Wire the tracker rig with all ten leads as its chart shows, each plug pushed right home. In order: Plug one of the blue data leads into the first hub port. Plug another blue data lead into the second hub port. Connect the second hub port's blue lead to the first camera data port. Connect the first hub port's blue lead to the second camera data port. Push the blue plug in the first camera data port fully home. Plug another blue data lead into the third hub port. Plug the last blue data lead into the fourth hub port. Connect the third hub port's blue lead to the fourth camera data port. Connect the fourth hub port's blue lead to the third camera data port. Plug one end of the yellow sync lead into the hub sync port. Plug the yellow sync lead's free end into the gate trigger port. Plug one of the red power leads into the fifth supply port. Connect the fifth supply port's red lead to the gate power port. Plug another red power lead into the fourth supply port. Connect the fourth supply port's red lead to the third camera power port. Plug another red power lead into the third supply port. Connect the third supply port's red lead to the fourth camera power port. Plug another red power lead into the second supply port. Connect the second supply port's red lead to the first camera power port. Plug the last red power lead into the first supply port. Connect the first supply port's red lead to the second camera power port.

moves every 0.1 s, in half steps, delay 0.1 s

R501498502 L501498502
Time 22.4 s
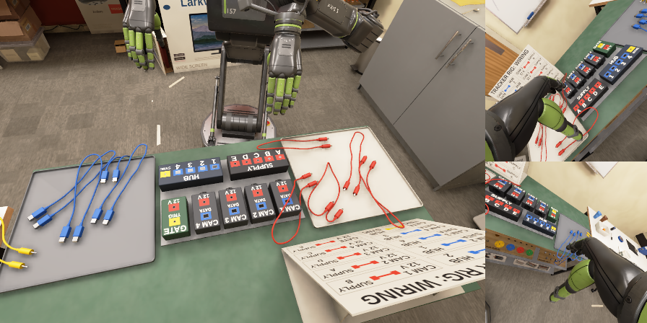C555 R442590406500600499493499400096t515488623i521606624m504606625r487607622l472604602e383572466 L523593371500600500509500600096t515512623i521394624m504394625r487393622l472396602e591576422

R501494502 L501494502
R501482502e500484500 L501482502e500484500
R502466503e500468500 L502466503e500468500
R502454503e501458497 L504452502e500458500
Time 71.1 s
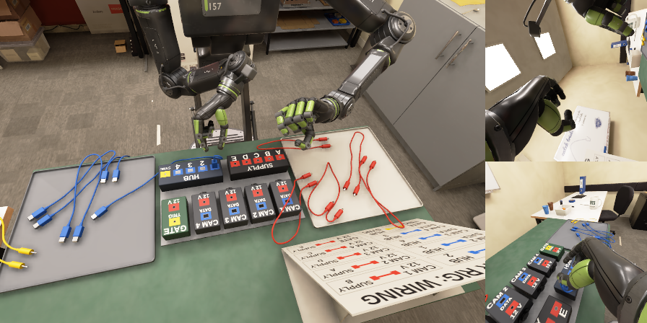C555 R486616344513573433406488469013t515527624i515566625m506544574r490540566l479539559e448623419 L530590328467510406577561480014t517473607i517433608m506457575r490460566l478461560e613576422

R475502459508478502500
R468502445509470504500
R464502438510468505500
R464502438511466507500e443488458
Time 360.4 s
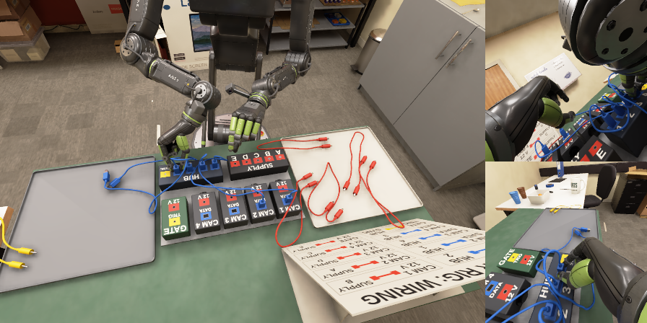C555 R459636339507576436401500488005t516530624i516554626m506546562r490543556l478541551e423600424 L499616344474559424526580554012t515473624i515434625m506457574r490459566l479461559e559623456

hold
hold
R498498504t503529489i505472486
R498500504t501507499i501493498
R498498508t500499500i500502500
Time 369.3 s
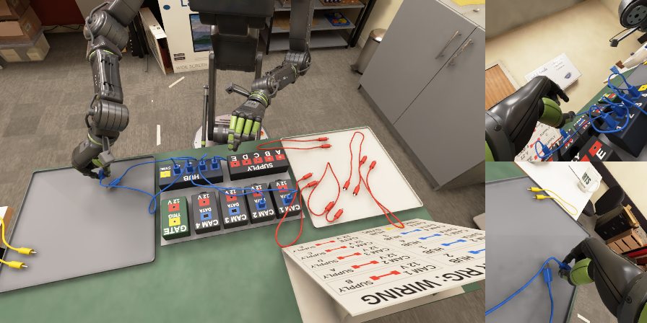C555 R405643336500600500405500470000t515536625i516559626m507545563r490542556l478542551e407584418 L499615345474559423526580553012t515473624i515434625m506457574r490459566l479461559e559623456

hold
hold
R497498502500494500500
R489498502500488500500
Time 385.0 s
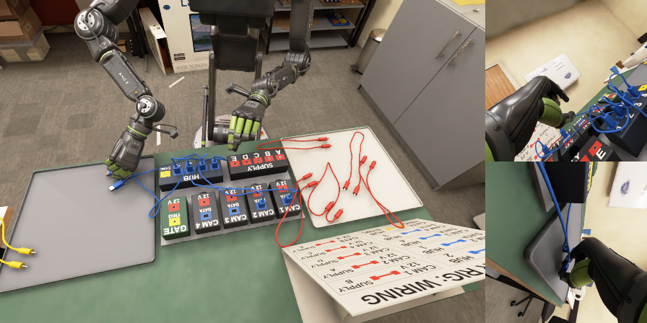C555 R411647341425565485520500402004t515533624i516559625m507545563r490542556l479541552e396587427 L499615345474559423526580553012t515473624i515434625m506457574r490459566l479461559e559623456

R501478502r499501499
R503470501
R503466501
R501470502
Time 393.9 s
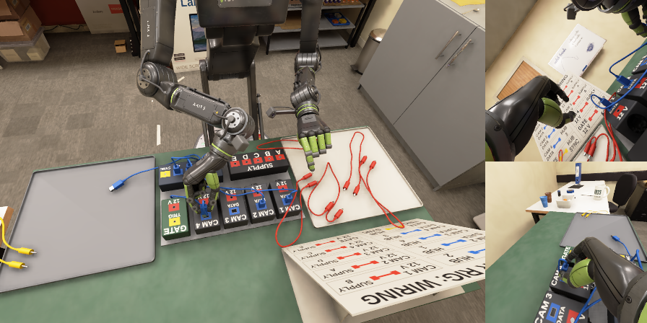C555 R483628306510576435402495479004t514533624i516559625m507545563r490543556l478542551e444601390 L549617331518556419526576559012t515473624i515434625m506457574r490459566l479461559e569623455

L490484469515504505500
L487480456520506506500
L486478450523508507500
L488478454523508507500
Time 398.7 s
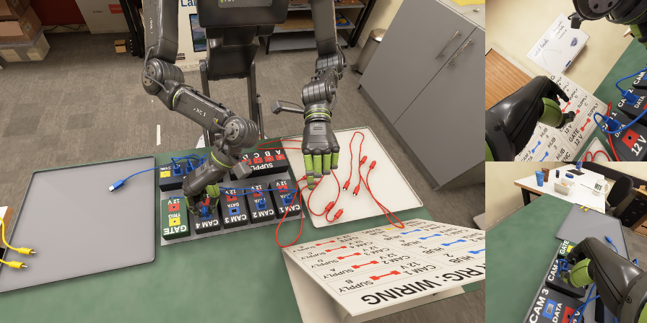C555 R483632305508592461402500479003t513533624i516558625m507545563r490543556l478542551e451595384 L545611316508575434527562574012t515473624i515434625m506457574r490459566l479461559e582611431

R499506503
R499506503
hold
R497506502
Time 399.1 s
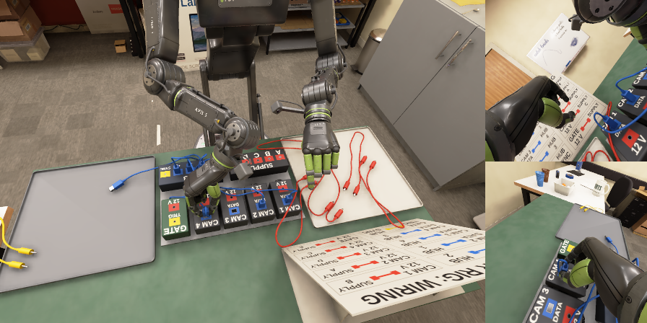C555 R483632305508592461402499479003t513533624i516558625m507545562r490543556l478542551e451595384 L545611317508575434527562574012t515473624i515434625m506457574r490459566l479461559e582611431

hold
hold
R497504502502502499500
R497504502501502494500
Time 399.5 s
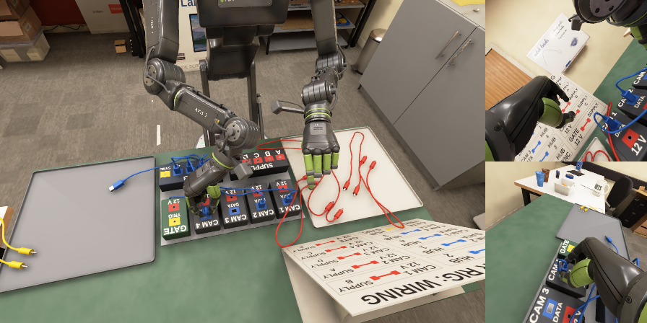C555 R483632305508592461402500479003t514533624i516558625m507545562r490543556l478542551e451595384 L545611316508575434527562574012t515473624i515434625m506457574r490459566l479461559e582611431

R497502502502504492500
R497496502503506489500
R497496502503506489500
R497496502499504491500
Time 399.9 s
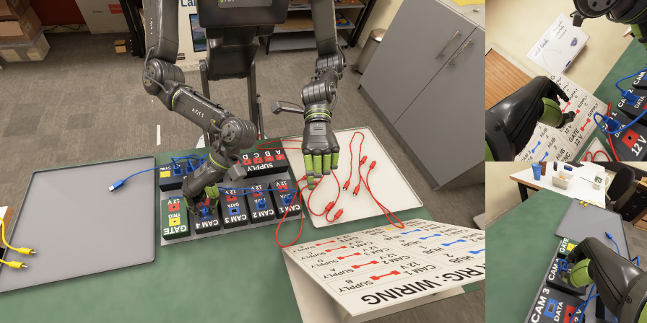C555 R483633305513592463402506482003t513533624i516558625m507545562r490543556l478542551e451595384 L545611316508575434527562574012t515473624i515434625m506457574r490459566l479461559e582611431

R499500503500502496500
R501502502
R501502502
R501502502
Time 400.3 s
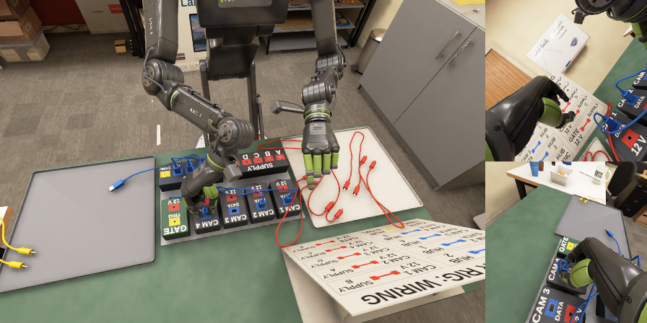C555 R483633305515592463402509484003t513533624i516558625m507545562r490543556l478542551e450596384 L545611316508575434527562574012t515473624i515434625m506457574r490459566l479461559e582611431

hold
R499502503
hold
hold
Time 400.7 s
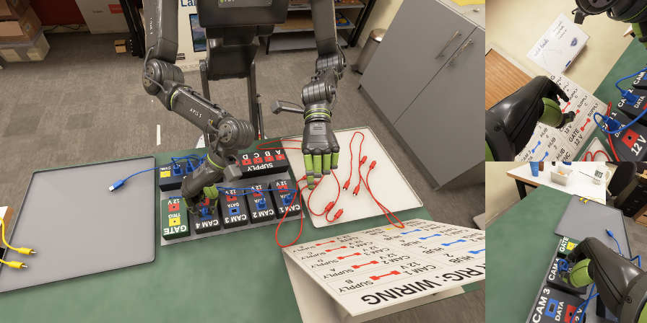C555 R483633305515592462402509484003t513533624i516558625m507545562r490543556l478542551e450596384 L545611316508575434527562574012t515473624i515434625m506457574r490459566l479461559e582611431

R499506503501502502500t505530487i506471486
R499510503t505531487i506470485
R500512504501500502500t505531486
R500512504i506470484
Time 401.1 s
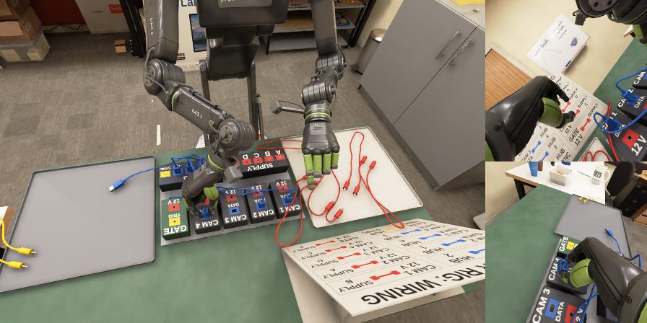C555 R483634305514592462402508484003t513533624i516557625m507545562r490543556l478542551e451596384 L545611316508575434527562574012t515473624i515434625m506457574r490459566l479461559e582611431

R499510506501500502500t505532486
hold
R499508503
hold
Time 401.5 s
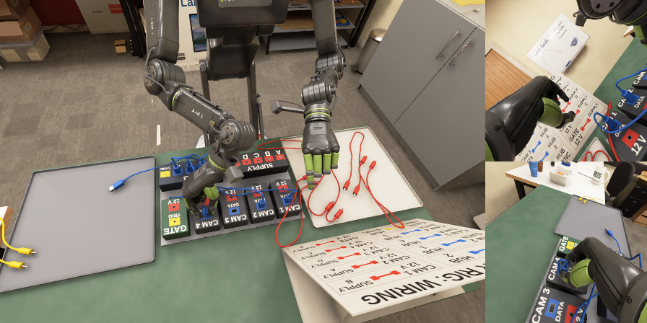C555 R483634305513592462402508484003t513533624i516557625m507545562r490543556l478542551e451596385 L545611317508575434527562574012t515473624i515434625m506457574r490459566l479461559e582611431

hold
R498510504
R499512506502500503500t506538481i507464479
R499514506t507539480i508462477
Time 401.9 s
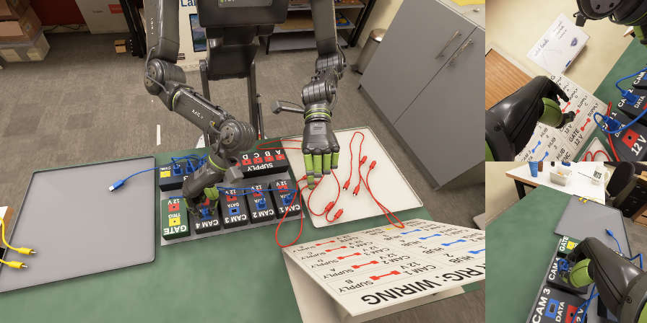C555 R483634305512592462401507484003t513533624i516557625m507545562r490543556l478542551e452596384 L545611317508575434527562574012t515473624i515434625m506457574r490459566l479461559e581611431

R499518506503500505500
R499522506504500507500
R499524506504500507500
R499522506503500505500
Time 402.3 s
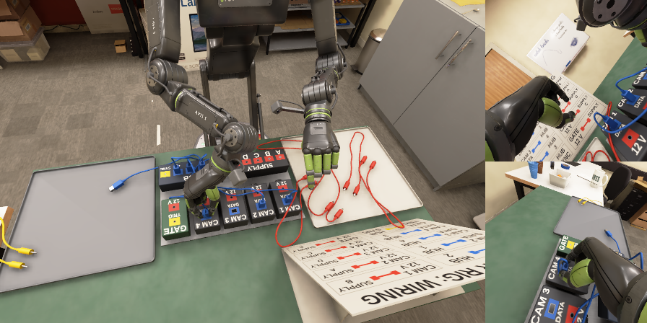C555 R483636305509592463401504484003t514534624i516558625m507545562r490543556l478542551e453595384 L545611317508575434527562574012t515473624i515434625m506457574r490459566l479461559e581611431

R498526508504500507500
R498530508504500507500
R496534509504500507500
R496534509
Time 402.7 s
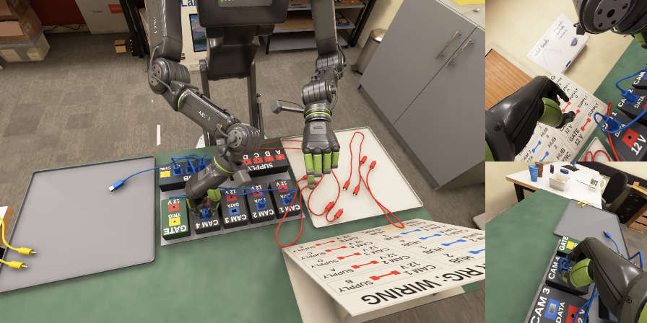C555 R483636305506592462401500484002t514534624i516558625m507545562r490543556l478542551e455595384 L545611317508575434527562574012t515473624i515434625m506457574r490459566l479461559e581611431

R496534509507500503500
hold
hold
R497514507503500501500
R498496504500500500500
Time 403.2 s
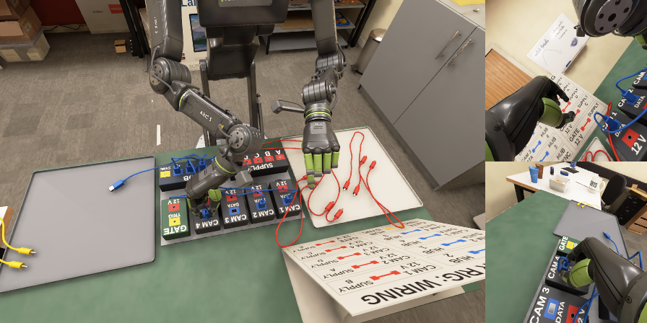C555 R483636305505593463401499484002t515534623i516558625m507545562r490543556l478542551e455595384 L545611317508575434527562574012t515473624i515434625m506457574r490459566l479461559e581611431

R499494503
hold
hold
hold
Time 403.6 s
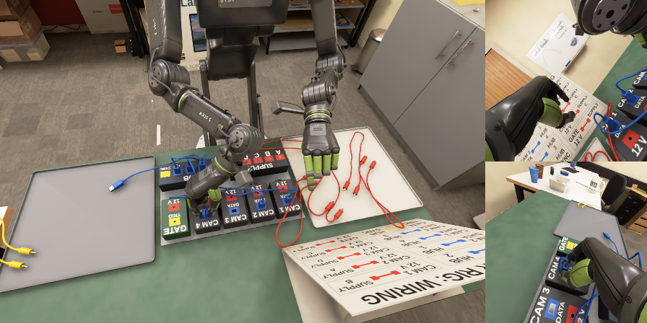C555 R483636305505593463401499484002t514534624i516558625m507545562r490543556l478542551e455595384 L545611316508575434527562574012t515473624i515434625m506457574r490459566l479461559e582611431

R500500504
R499502506t504529487i506470485m500500502r500499502l500499501
R499500510t502510497i502491496m499499507r500498507l501498506
R498496515t500495501i499506500m499497508r500498506l501498505
R497490525t500493501i499508500m499499508
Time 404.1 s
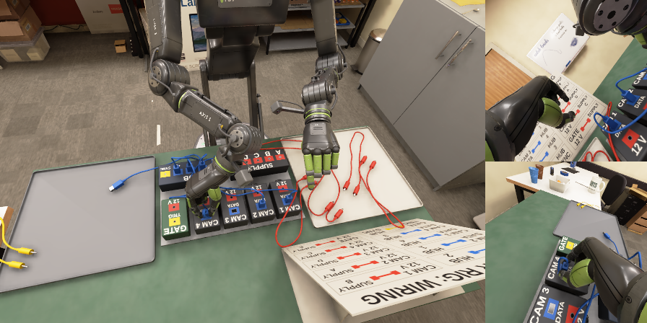C555 R483636305505592462401499484003t515534624i516559625m507545565r490541558l478540553e454596385 L545611316508575434527562574012t515473624i515434625m506457574r490459566l479461559e582611431

R494478532t498492501i498508500m500500505r500500502l500500502e477506505
R494464532t499495500i499505500m500501503r500500502l500500502
R495456529t500499500i500501500m500500502l500500502
R497456521i500499500m500500501r500500502l500500502
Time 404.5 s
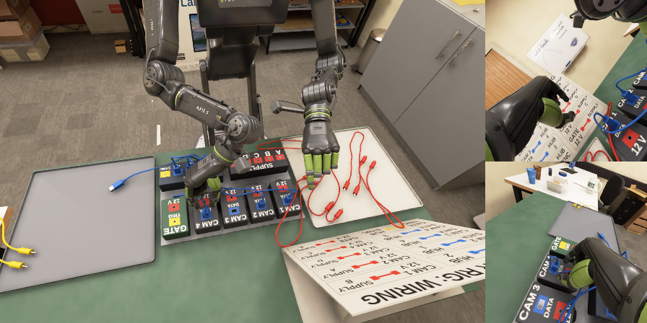C555 R482631312505593462401499484014t515526625i515567625m506544573r490541563l478539557e449597386 L545611317508575434527562574012t515473624i515434625m506457574r490459566l479461559e582611431

R498462513r500500502
R504462510498498501500e512506504
R504462510r500500501l501500501e552536534
R498468513500500500500e561540542
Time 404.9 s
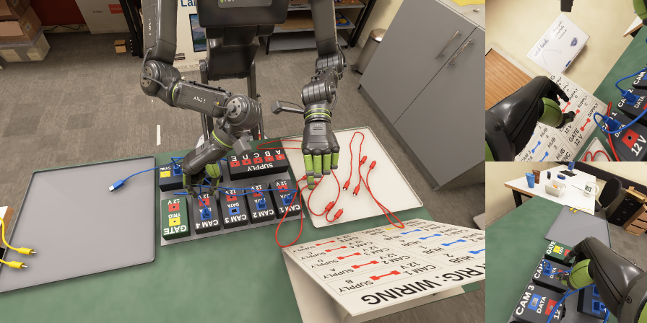C555 R482622314505592462401498483013t515527625i515566625m506543574r490540565l478539559e453600389 L545611316508575434527562574012t515473624i515434625m506457574r490459566l479461559e582611431

R494476513e542522526
R495484508e520506509
hold
R498498501500502500500
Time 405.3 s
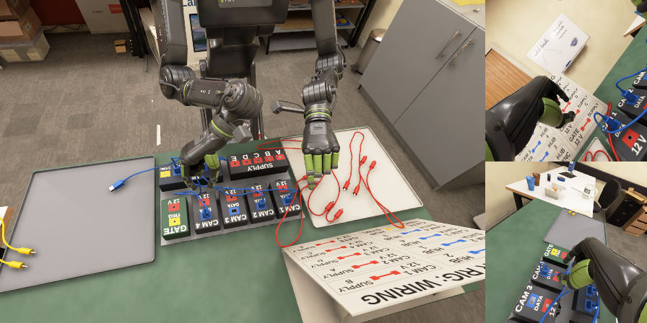C555 R481618316505593462401499484013t515527625i515566625m506543574r490541566l479539560e458604392 L545611316508575434527562574012t515473624i515434625m506457574r490459566l479461559e582611431

hold
R498498501500500500500
R494500494503494501500
R484502486506490501500
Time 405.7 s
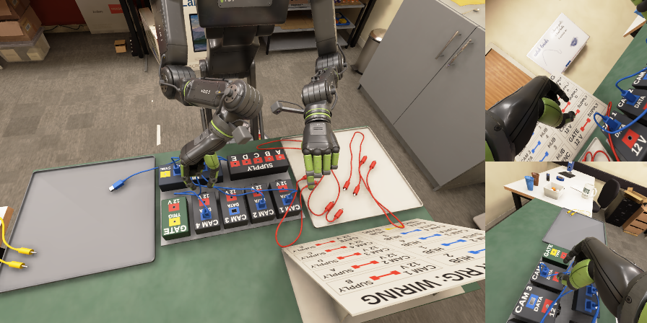C555 R481618316505593463401499484013t515527625i515566625m506543574r490541566l479539560e458603392 L545611316508575434527562574012t515473624i515434625m506457574r490459566l479461559e582611431

R473504475508482502500
R460506466514474503500
R453506466517472504500
R450508472517470504500
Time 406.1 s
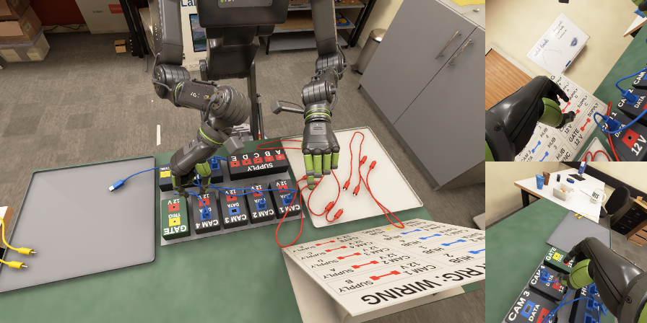C555 R475620310508596472405498469013t515527625i515566625m506543574r490541566l479539560e451601389 L545611316508575434527562574012t515473624i515434625m506457574r490459566l479461559e582611431

R450508477516468507500
R452506480514468508500
R457506487511468507500
R462506495511468507500
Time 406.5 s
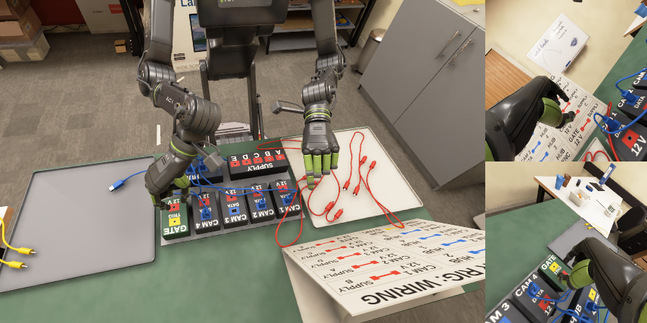C555 R464622305507599486415499447013t515527625i515566625m506543574r490541566l479539560e441599388 L545611316508575434527562574012t515473624i515434625m506457574r490459566l479461559e582611431

R467504504510468508500e454496505
R470504509507468507500
R471504511507466507500
R472504512508466509500
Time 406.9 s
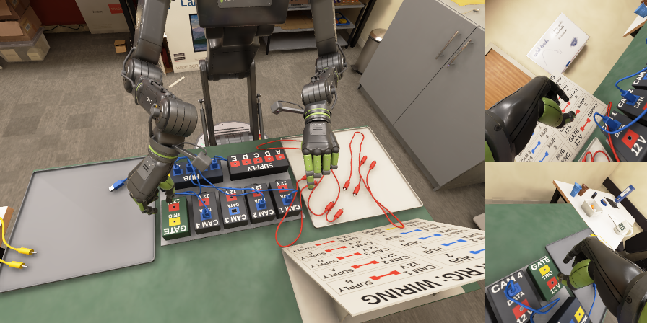C555 R457624305504600494429499430013t515527625i515566625m506543574r490541566l479539560e434599389 L545611316508575434527562574012t515473624i515434625m506457574r490459566l479461559e582611431

R472502512508466509500
R474504511507466507500
R472504512505468509500
R472502512504468510500
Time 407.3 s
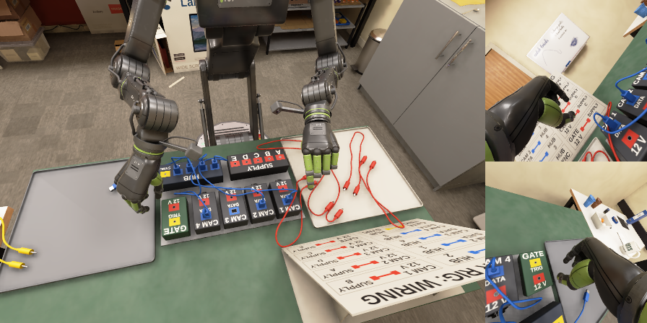C555 R451625308498600500450499414013t515527625i515566625m506543574r490541566l479539560e424599392 L545611316508575434527562574012t515473624i515434625m506457574r490459566l479461559e582611431

R472502512504466510500
R474502511505466511500
R472504512505466511500
R472504512502466511500
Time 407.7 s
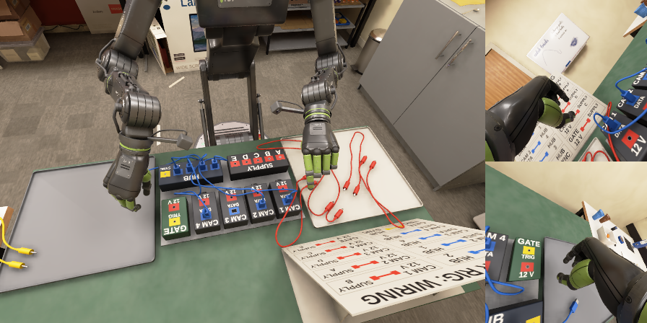C555 R444626310488599502477499403013t515527625i515566625m506543574r490541566l479539560e413597397 L544611316508575434527562574012t515473624i515434625m506457574r490459566l479461559e582611431

R472502512502468511500
R473504514502468511500
R473502514499466510500
R472504515497466511500e454480524
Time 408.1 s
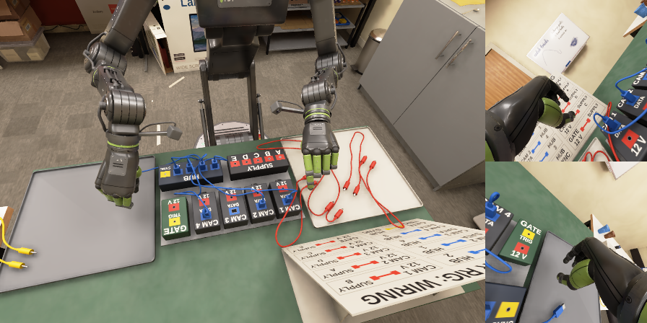C555 R437628312480598499502500400013t515527625i515566625m506543574r490541566l479539560e404594402 L544611316508575434527562574012t515473624i515434625m506457574r490459566l479461559e582611431

R471504522497466511500
R470504531499466510500
R468502539497468511500
R467502546497468511500
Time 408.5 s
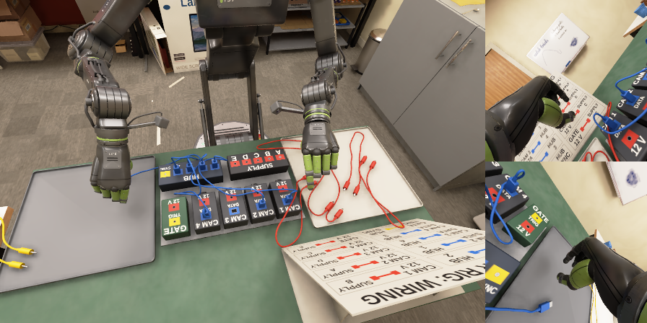C555 R431629316473596493525500403013t515527625i515566625m506543574r490541566l479539560e396590407 L544611316508575434527562574012t515473624i515434625m506457574r490459566l479461559e582611431

R467504549496466509500
R465504550495466510500
R465504550495468510500
R467502546494470509500
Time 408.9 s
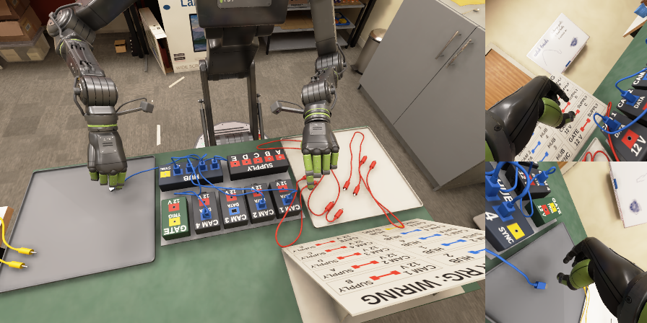C555 R423631326468593482549500413013t515527625i515566625m506543574r490541566l479539560e383581418 L544611316508575434527562574012t515473624i515434625m506457574r490459566l479461559e582611431

R475502536497476507500
R484502524498484504500
R494498513498492501500
R499496506
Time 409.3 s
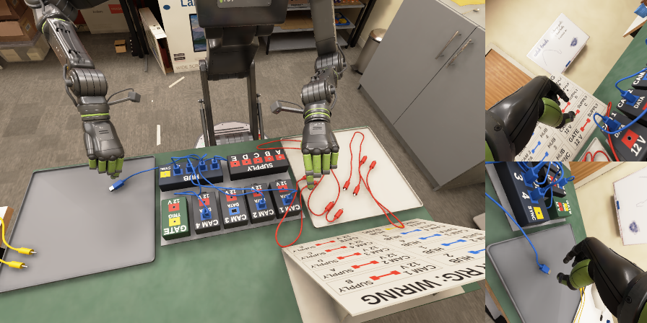C555 R417632333468591473564500423013t515527625i515566625m506543574r490541566l479539560e375568425 L544611316508575434527562574012t515473624i515434625m506457574r490459566l479461559e582611431

hold
hold
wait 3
R504496502
hold
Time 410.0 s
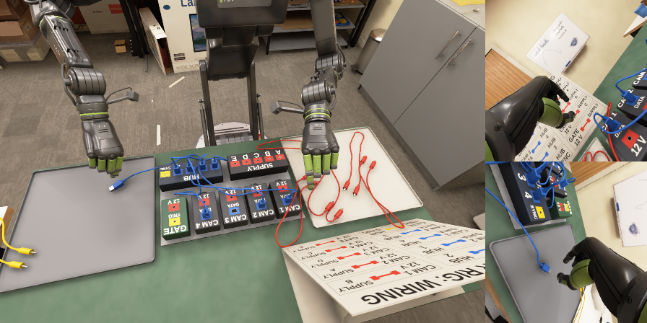C555 R417631334468591473565500424013t515527625i515566625m506543574r490541566l479539560e375567425 L544611316508575434527562574012t515473624i515434625m506457574r490459566l479461559e582611431

hold
R501498502
hold
R501500502499500503500
R502504503494498506500
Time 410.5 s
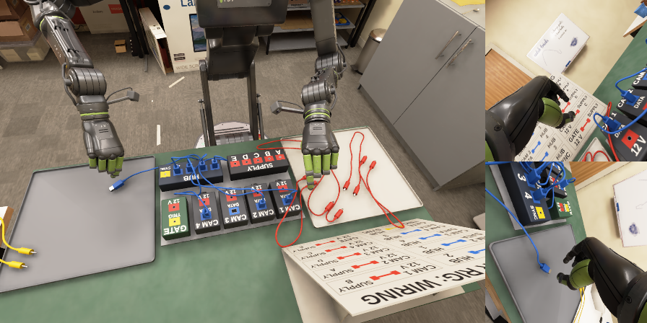C555 R417631333468591473565500424013t515527625i515566625m506543574r490541566l479539560e375567425 L544611316508575434527562574012t515473624i515434625m506457574r490459566l479461559e582611431

R503514505490498511500
R503524505486496518500
R505532504483496522500
R505534504480496524500
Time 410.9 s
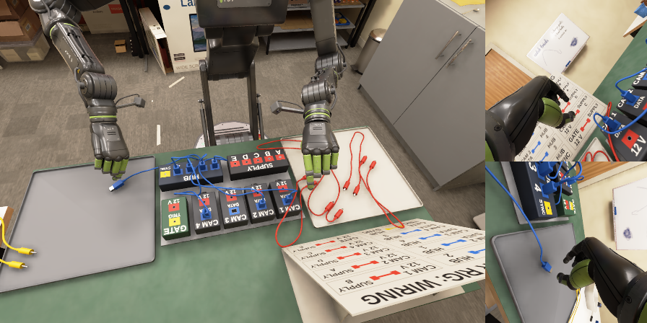C555 R417636333459584464566500425013t515527625i515566625m506543574r490541566l479539560e376571426 L544611316508575434527562574012t515473624i515434625m506457574r490459566l479461559e582611431

R502534503477496524500
R503534505479496523500
R503532505482496520500
R502526503486498516500
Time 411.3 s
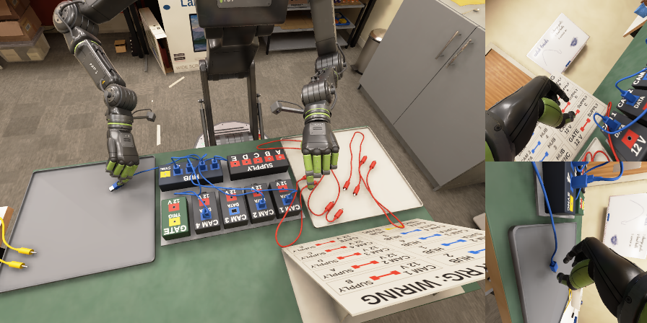C555 R417643333448570451568500427013t515527625i515566625m506543574r490541566l479539560e381584432 L544611316508575434527562574012t515473624i515434625m506457574r490459566l479461559e582611431

R501522502492498510500
R501516502
R501512502
R501508502
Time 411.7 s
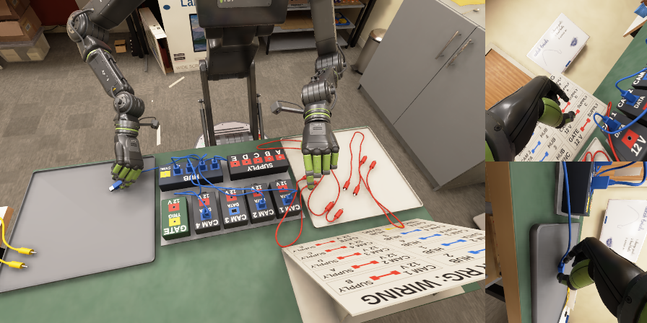C555 R417648333444564447569500428013t515527625i515566625m506543574r490541566l479539560e385591435 L544611316508575434527562574012t515473624i515434625m506457574r490459566l479461559e582611431

R501504502
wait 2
R501500502
R501502502
hold
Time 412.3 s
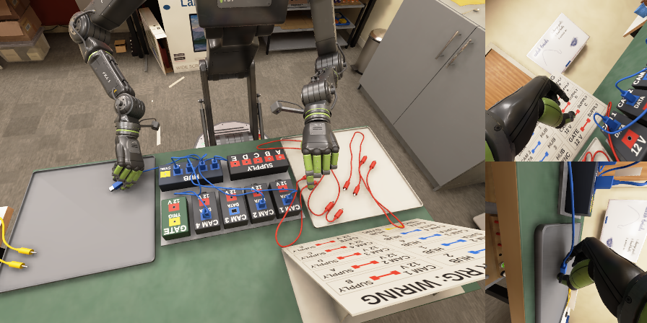C555 R417649333444564447569500428013t515527625i515566625m506543574r490541566l479539560e385593435 L544611316508575434527562574012t515473624i515434625m506457574r490459566l479461559e582611431

R501502502
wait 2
Rt501506500i501495500
hold
Rt501506500
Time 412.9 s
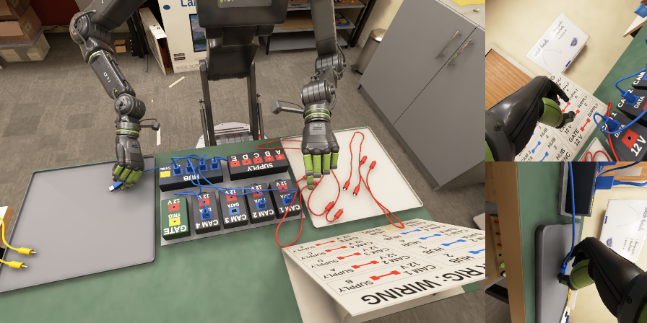C555 R417649333444564447569500428012t514527625i515566625m506543574r490541566l479539560e386593435 L544611316508575434527562574012t515473624i515434625m506457574r490459566l479461559e582611431

Rt501506500i501494500
Rt501506500i501494500
Rt501506500i501493500
Rt501502499i501494499
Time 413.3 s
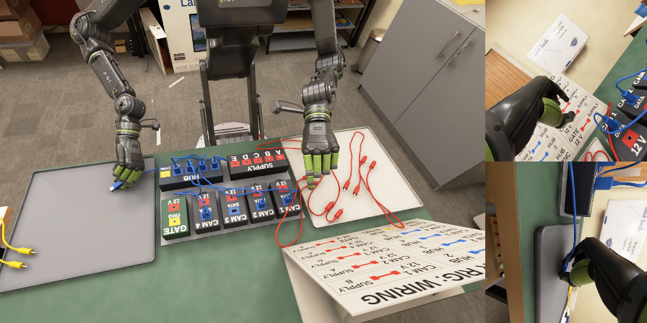C555 R417649333445564447569500428004t515534625i515563627m506543574r490541566l479539560e386593435 L545611316508575434527562574012t515473624i515434625m506457574r490459566l479461559e582611431

Rt501506498i502491497l500500499
Rt501510496i502487495m500500497r500500497l500500498
Rt501513496i502484495l501500497
Rt501512496m500500497r500500497
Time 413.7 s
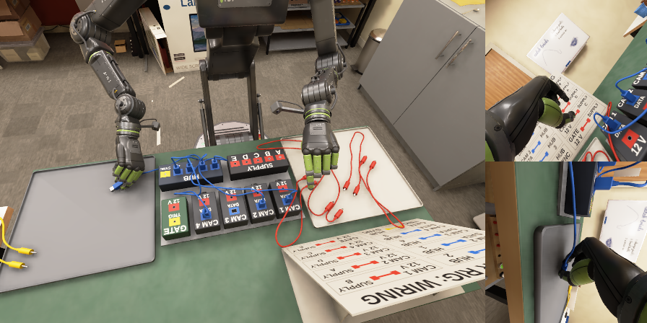C555 R417649333445564446569500428003t515535624i515562626m506544574r490541565l479539559e386593435 L545611316508575434527562574012t515473624i515434625m506457574r490459566l479461559e582611431

Rm500500497r500500497l501501497
Rm500500497
Rm500500497r500500497l500500498
Rm500500497r500501497l500500498
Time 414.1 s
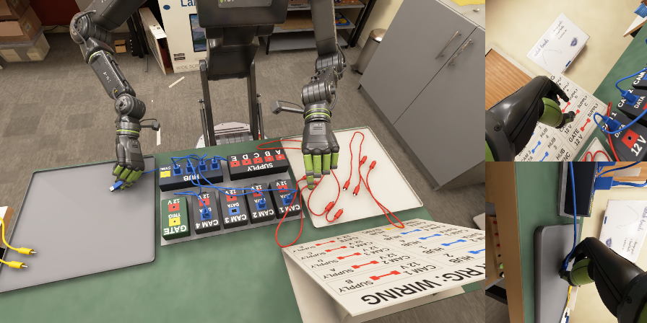C555 R417649333445564446569499428002t515536624i515562626m506544569r490541561l479540555e386593435 L544611316508575434527562574012t515473624i515434625m506457574r490459566l479461559e582611431

Rt502516494i504480492m500500497l500500498
Rt502517494i504478492m500500497r500501497l500501498
Rt502518494m500500497l500501498
R499500506m500500497r500501498
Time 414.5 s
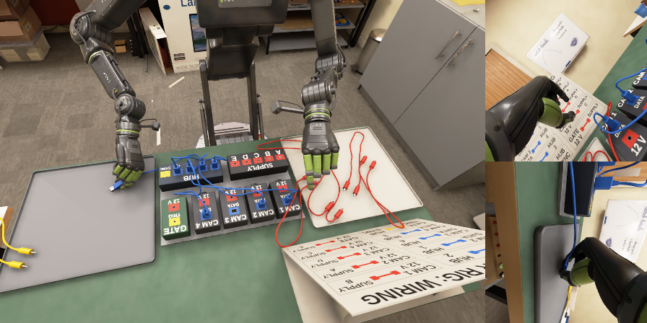C555 R417649333445564446569499428001t515537624i516562626m506544566r490541558l478540553e386593435 L544611316508575434527562574012t515473624i515434625m506457574r490459566l479461559e582611431

R499494506m500501498l500501499
R500486504r500501499
R501474502t502516494i503481493m500501499r500501499
R501464502t501510497i501487496
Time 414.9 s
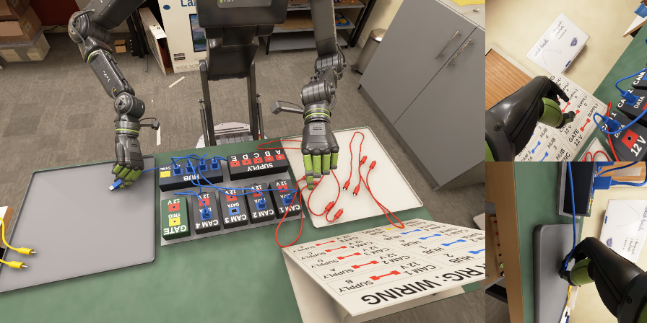C555 R417647333445564447569500428002t515536625i516561626m507545563r490542556l478542551e384591435 L544611316508575434527562574012t515473624i515434625m506457574r490459566l479461559e582611431

R503464501t501509497i501489496
R501474502
R501482502i502489497
Ri502490497
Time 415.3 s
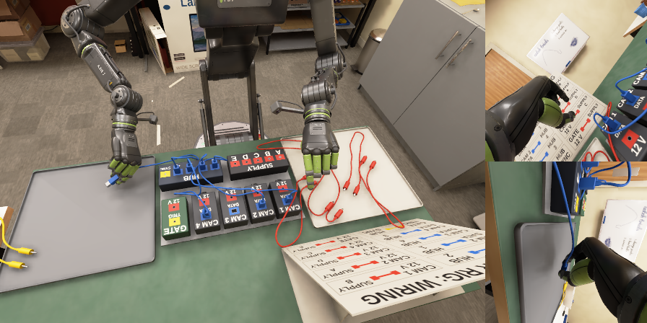C555 R417642333445564447569500428003t514534625i515561626m507545563r490543556l478542551e382588434 L544611316508575434527562574012t515473624i515434625m506457574r490459566l479461559e582611431

R501496502
hold
hold
R508480497504502495500 L506496501496502498500
